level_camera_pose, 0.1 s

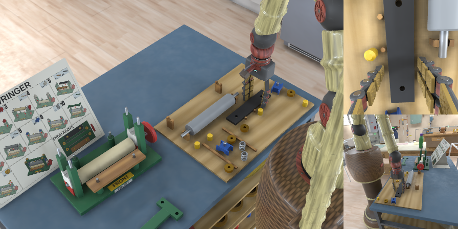R 258 1218 1262, 0 100 0, -70 0 71, 58. Base. Camera 2110, -3 71 70, 100 4 0
R564804565500600500430500571058 B500500500

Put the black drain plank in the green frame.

R564804565500600500430499571034
